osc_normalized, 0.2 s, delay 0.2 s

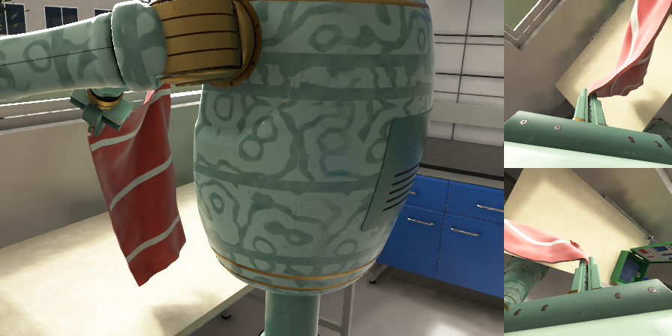R 490 -167 588, 41 -23 -88, 58 -68 45, 3. L 484 41 474, 68 -31 -67, -72 -47 -51, 3. Base. Camera -388 700 684, 55 -79 -27, -82 -58 3

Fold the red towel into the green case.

[-0.009, -0.014, 0.002, -0.019, -0.030, 0.131, 1.00, -0.005, 0.021, 0.050, 0.074, -0.012, -0.025, 1.00, 0.000, 0.000, 0.000]
